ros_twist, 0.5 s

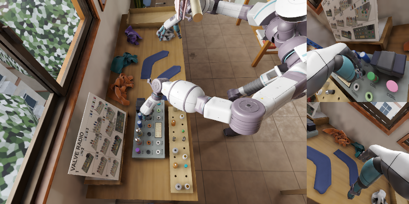R 708 -295 1052, 0 0 -100, 100 0 0, 119, tips 21 -14 152, 30 130 154, 6 130 155. L 895 255 900, -3 -1 -100, -71 -70 3, 10, tips 21 -40 153, 34 -71 154, 9 -71 155. Base. Camera 817 735 1867, 4 -51 -86, -100 4 -7

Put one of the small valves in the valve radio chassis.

right_twist: {linear: {x: 0.000, y: 0.000, z: 0.000}, angular: {x: 0.00, y: 0.00, z: 0.00}}
right_gripper: {position: 0.119}
right_thumb: {thumb_x: 0.000, thumb_y: 0.000, thumb_z: 0.000}
right_index: {index_x: 0.000, index_y: 0.000, index_z: 0.000}
right_middle: {middle_x: 0.000, middle_y: 0.000, middle_z: 0.000}
left_twist: {linear: {x: 0.001, y: 0.001, z: -0.035}, angular: {x: 0.00, y: 0.00, z: 0.00}}
left_gripper: {position: 0.000}
left_thumb: {thumb_x: 0.008, thumb_y: -0.043, thumb_z: -0.019}
left_index: {index_x: -0.002, index_y: 0.021, index_z: -0.007}
left_middle: {middle_x: -0.003, middle_y: 0.017, middle_z: -0.010}
cmd_vel: {linear: {x: 0.000, y: 0.000}, angular: {z: 0.000}}
